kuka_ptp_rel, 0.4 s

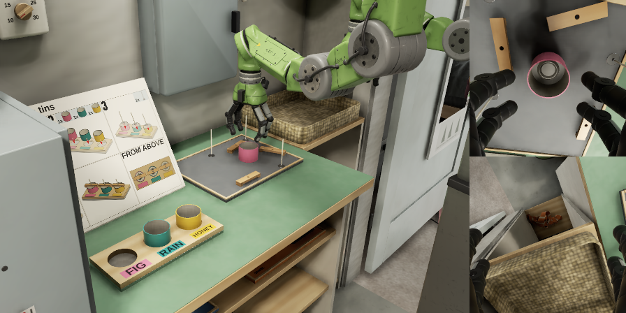R joints -8 -39 90 59 125 142 54, 426 -151 208, 0 0 -100, 20 98 0, 126, tips 18 -74 147, 18 74 147, -18 74 147, -18 -74 147. L joints -6 -3 49 52 42 -122 66, 521 154 92, -1 1 -100, -95 -31 1, 65, tips 18 41 146, 18 -41 146, -18 -41 146, -18 41 146. Torso joints 811. Base. Camera -443 909 624, 72 -53 -45, -59 -81 1

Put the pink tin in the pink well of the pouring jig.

L: PTP_REL {A1 0.03, A2 0.01, A3 -2.35, A4 0.39, A5 -2.06, A6 3.83, A7 -2.17}
L: GRIP(61.9)
L: SET_thumb({thumb_x 0.0, thumb_y -3.2, thumb_z 0.0})
L: SET_index({index_x 0.0, index_y 3.3, index_z 0.0})
L: SET_middle({middle_x 0.0, middle_y 3.3, middle_z 0.0})
L: SET_ring({ring_x 0.0, ring_y -3.4, ring_z 0.0})
